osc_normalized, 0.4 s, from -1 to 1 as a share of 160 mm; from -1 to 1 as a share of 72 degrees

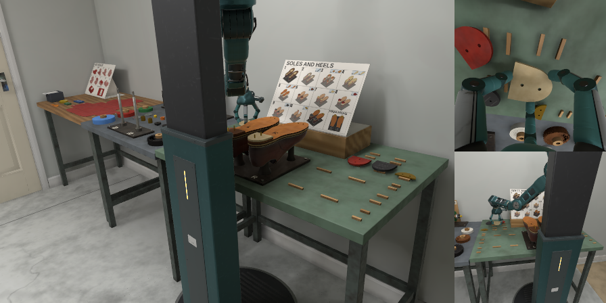R 474 362 60, 0 0 -100, -95 32 0, 70, tips 0 -42 152, 38 22 153, -38 22 153. Base. Camera -742 -851 553, 62 70 -35, 73 -68 -6

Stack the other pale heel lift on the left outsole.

[0.056, -0.062, 0.002, 0.002, 0.002, -0.022, 0.26, 0.000, 0.000, 0.000, 0.000, 0.000, 0.000, 0.000, 0.000, 0.000, 0.000, 0.000, 0.000]
